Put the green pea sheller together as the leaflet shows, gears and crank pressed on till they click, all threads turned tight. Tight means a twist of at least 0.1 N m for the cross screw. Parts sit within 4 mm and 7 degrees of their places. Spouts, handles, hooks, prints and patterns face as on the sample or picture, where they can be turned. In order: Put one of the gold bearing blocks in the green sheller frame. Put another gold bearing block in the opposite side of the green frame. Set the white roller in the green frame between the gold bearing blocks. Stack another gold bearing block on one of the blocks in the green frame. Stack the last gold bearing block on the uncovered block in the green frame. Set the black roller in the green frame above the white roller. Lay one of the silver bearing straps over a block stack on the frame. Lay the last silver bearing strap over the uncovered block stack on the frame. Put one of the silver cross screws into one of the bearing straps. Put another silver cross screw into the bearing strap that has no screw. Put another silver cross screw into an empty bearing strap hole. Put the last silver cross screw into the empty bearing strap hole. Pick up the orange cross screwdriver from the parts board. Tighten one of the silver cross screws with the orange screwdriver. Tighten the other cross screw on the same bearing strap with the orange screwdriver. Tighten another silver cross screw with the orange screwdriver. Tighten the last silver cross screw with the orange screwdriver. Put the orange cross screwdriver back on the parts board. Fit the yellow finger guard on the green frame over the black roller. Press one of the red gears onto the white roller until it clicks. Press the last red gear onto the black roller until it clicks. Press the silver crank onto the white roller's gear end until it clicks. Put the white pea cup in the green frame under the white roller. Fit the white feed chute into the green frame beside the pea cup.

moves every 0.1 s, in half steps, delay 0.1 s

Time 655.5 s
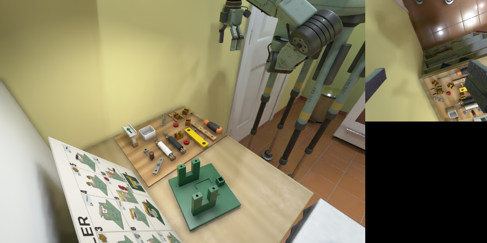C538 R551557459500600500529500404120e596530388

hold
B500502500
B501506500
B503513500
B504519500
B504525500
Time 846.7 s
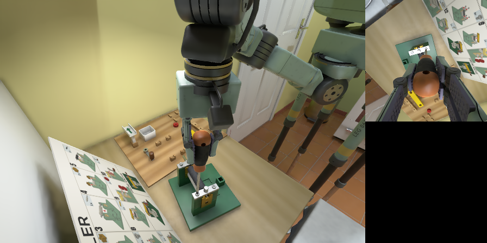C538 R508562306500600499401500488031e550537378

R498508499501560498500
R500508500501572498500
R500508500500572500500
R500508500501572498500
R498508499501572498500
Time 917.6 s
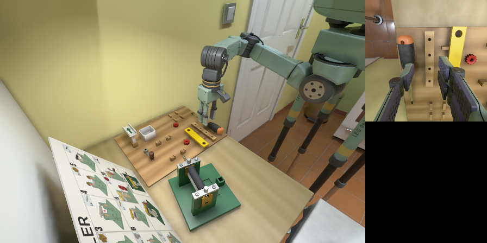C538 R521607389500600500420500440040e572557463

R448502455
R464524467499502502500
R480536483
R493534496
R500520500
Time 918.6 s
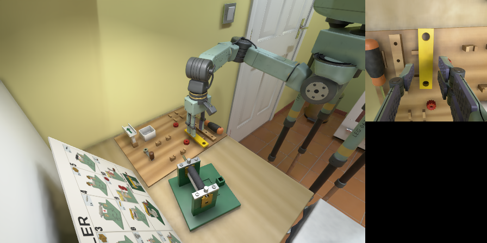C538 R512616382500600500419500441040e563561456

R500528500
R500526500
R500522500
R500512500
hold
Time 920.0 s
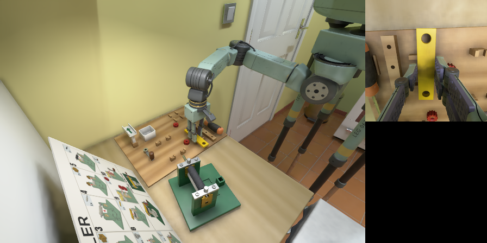C538 R512622382500600500419500441028e563564457

hold
hold
hold
hold
R500482500
R499460497
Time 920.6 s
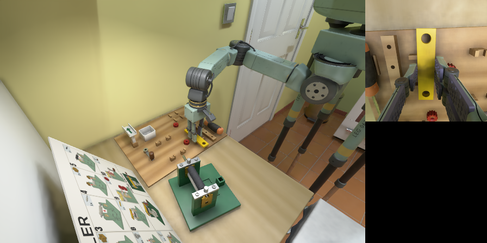C538 R512622382500600500419500441027e563563457

R499440483500502500500
R498430464500504500500
R496438440502506501500
R494450420501508498500
R493460410501508498500
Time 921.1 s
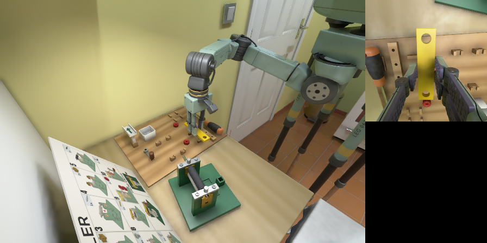C538 R511605369500600500416500445027e557554446

R494464408500508500500
R495466406499508502500
R494466408499510502500
R493466410499510502500
R494464408499508502500
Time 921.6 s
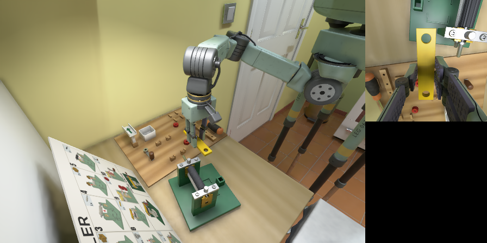C538 R510596346500600500412501452027e548548424

R496466409499508502500
R495468411500508500500
R494486424500508500500
R496506440499506502500
R497524466
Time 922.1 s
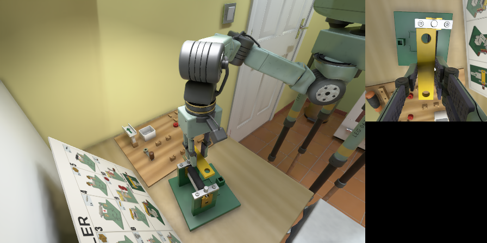C538 R508589323501600501409501458027e545545402

R500532488499502502500
R500522500
hold
hold
R500500500
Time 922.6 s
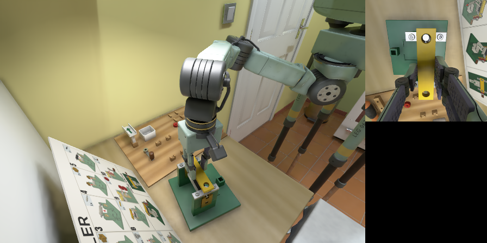C538 R508594320500600500409500460027e544547401

R500502500
R500506500
R499508502
R499510502
R500510500
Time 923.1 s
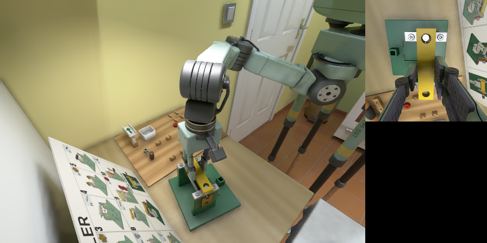C538 R508596320500600500409500460027e544548402

R500510500
R500514500
R500518500
R499520502
R499520502
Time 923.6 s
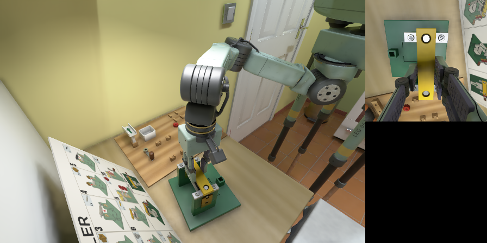C538 R508597320500600500409500459027e543549402

R499520502
R500520500
R500516500
R500500500500500500500
hold
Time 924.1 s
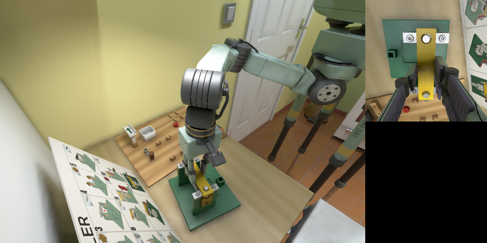C538 R508599320500600500409500460027e543549403

hold
hold
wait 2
R499504502501500498500
R499508502
R499514502
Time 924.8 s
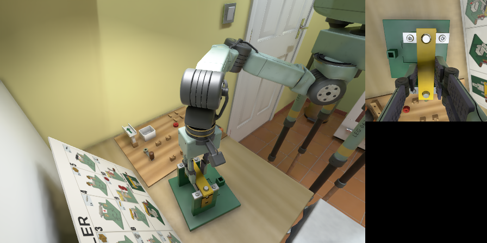C538 R508599320500600500409500460027e543549402

R499518502
R499522502
R499526502
R499528502
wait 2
R499514502
R499504502
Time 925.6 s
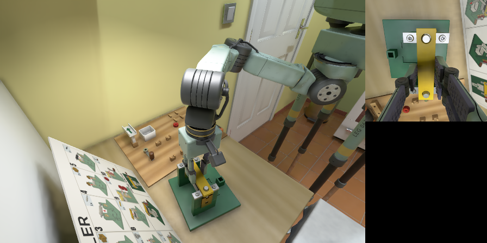C538 R508599320499600500409499460027e543549402

R499500502
R499500502500500500513
hold
hold
hold
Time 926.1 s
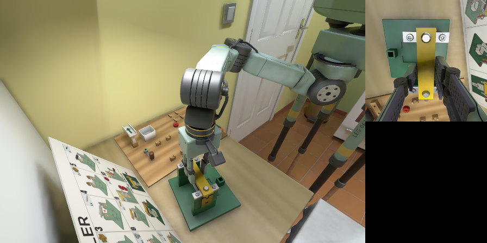C538 R508599320500600500409500460037e543549403

hold
hold
R501482498
R501462503
R500450523
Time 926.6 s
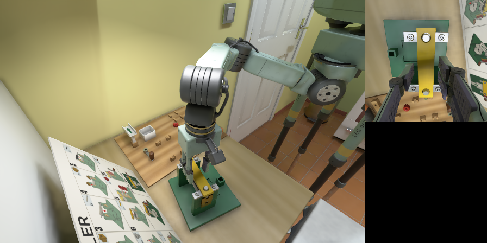C538 R508595320500600500409500459040e544547402

R500452547
R500474570
R500500591
R500514598501500498500
R500514598
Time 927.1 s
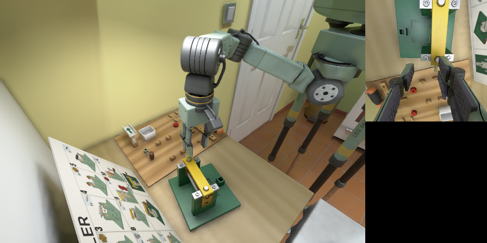C538 R508590340499600500409499460040e548545420

R502514599
R502514599
R501514600
R499514599
R501514596
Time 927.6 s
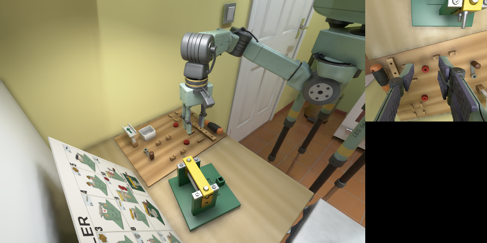C538 R509594368500600500409500460040e557548443

R501514596
R500520586
R499528572
R499534544
R500532516
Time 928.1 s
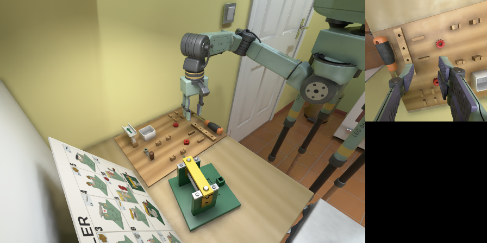C538 R509601389500600500409500460040e566553457

R500522504
hold
hold
hold
B504500500
B516500500
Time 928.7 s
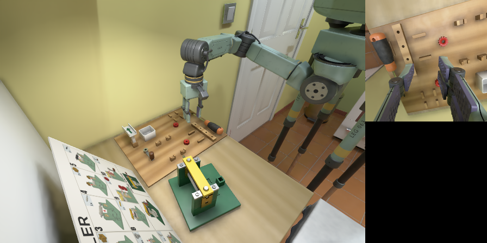C538 R509603389500600500409500460040e566554457

B529500500
B533500500
B524500500
hold
R506494501
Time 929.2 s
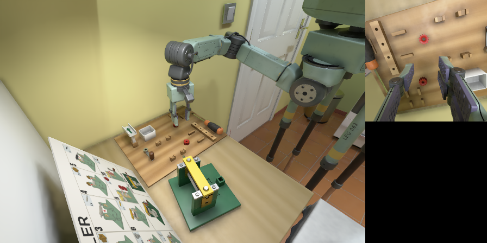C538 R496603385500600500409500460040e554554454

hold
hold
hold
R500500500
hold
hold
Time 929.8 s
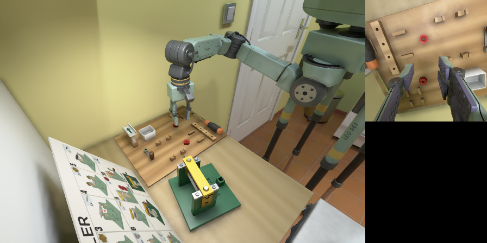C538 R497603385500600500409500460040e555554454

R504508493505492503496
R512516484510482506500
R520526475516470512500
R523534469521462515500
R520540470520466514500
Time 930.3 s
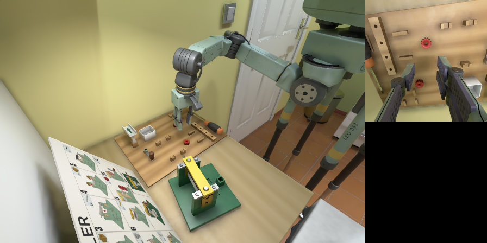C538 R501608381491599511419499442036e552553451

R517544475516472512500
R510540487510484506500
R504534493
R500520500
hold
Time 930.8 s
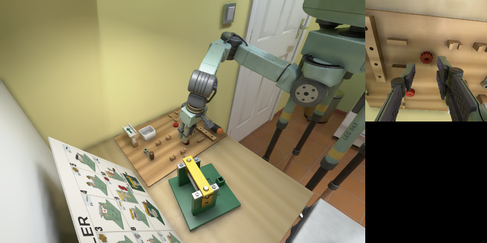C538 R503618377484597518428500431036e550554449

hold
hold
R499516497
R499530497
R499532497
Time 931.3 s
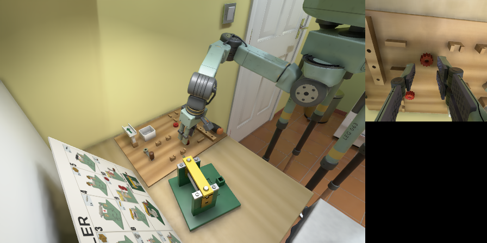C538 R503622377484597518427500431036e549556449

R500526500
R500516500
R500506500
hold
R500500500500500500464
hold
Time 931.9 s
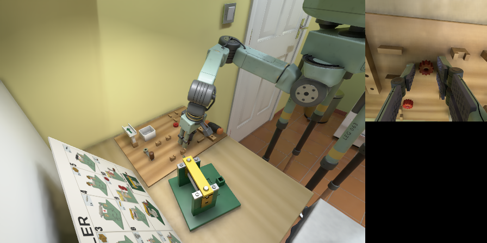C538 R503625377484597518427500431036e549558449

hold
hold
hold
hold
hold
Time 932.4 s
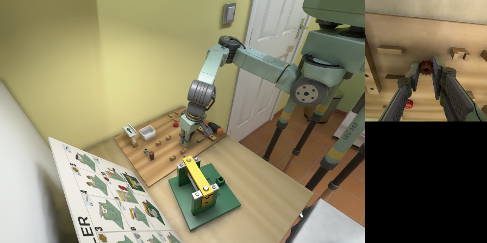C538 R503625377484597518427500431021e549558449

hold
hold
hold
R500480500
R499460497497500498500
R497450486481504489500
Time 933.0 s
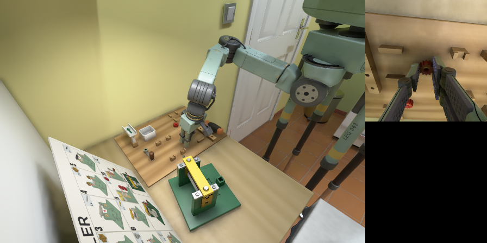C538 R503622376484597517428500431021e549556449

R491450476465510477500
R487464467452512467500
R486480461444514462500
R485486459440514460500
R485486459440514460500
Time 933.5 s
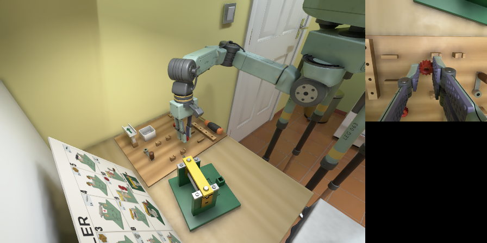C538 R500611367514595472419494442021e549570452

R485486459442514461500
R483486458442514461500
R482484459440514460500
R485488463444514462500
R489504468451512469500
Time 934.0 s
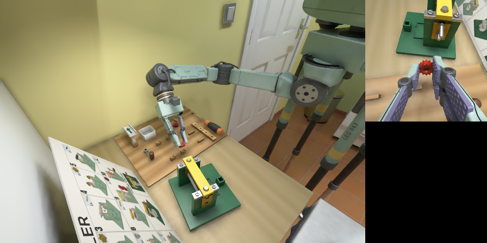C538 R495607356536555425411498455021e548594448

R491522472463510476500
R501526470474506482500
R512522468480502490500
R516514470485500494500
R515508471487500495500
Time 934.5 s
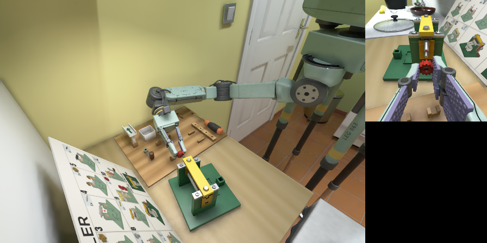C538 R496612349539530413408501460021e551611444

R509504482490500497500
hold
hold
hold
hold
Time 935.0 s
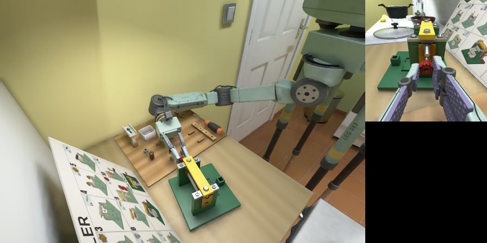C538 R497613346539524411408500460021e551614443

R499500497
R500500496502500501500
R502500492
R505500491
R506500490
R504500489
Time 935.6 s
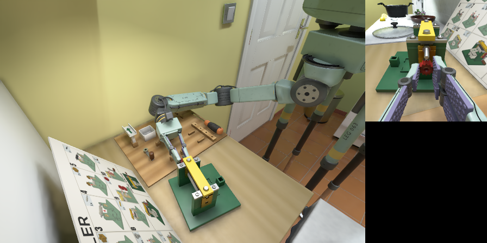C538 R498613344539525411408500460021e551614442

R504500489
R505500491
R505500491
R503500490
R504500489
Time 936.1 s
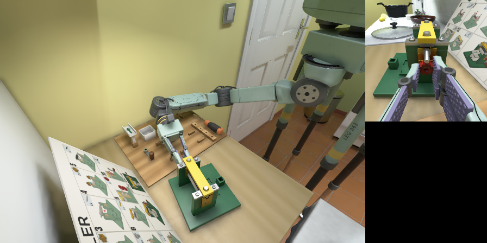C538 R499613341539525411408500460021e551614442

R503500490
R504498493
hold
R500500500
hold
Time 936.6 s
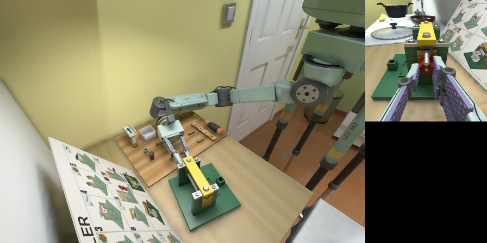C538 R499613340539525411408500460021e551614442

hold
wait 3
R500500504
R497500510
hold
R498500503
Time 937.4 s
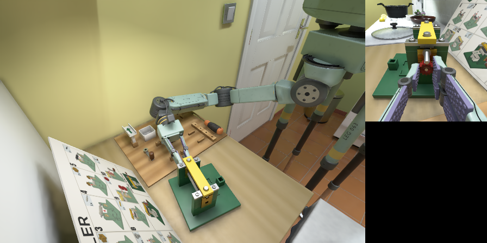C538 R499613341539524411408500460021e551614442

hold
hold
R500500500
R502500497
hold
R501500498500500500511
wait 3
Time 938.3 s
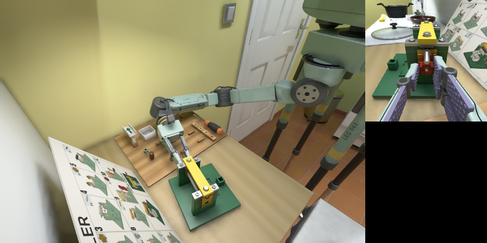C538 R499613341539524411408500460030e551615442

hold
hold
R492498514504500500500
R485498529511500504500
R484496535530500513500
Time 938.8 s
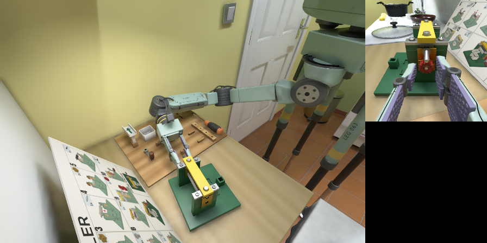C538 R498613344539528412408501460032e550612443

R485494540546498520504
R488494556552496526500
R490496575553496529500
R493496586553494529500
R491496593554492530500
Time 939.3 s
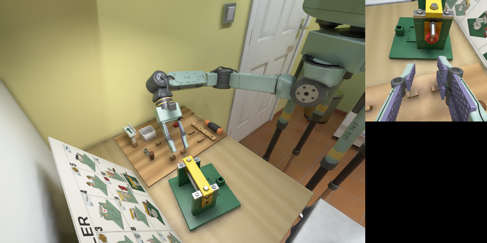C538 R495611362528573438410498457036e549587451

R491498593554492530500
R493496594554492530500
R494494596556490531500
R492494595554490530500
R490494594554492530500
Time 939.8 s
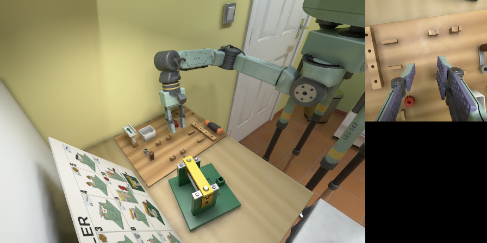C538 R492610388506599486414497448036e555565457

R492498591553492529500
R494512576544494524500
R496528554529496517500
R498538527515498509500
R500536507
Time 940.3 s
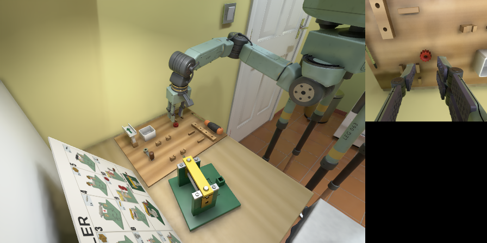C538 R491616405486597520417500444036e560557460

R500522500
hold
hold
R499500497
R499502497
R499514497
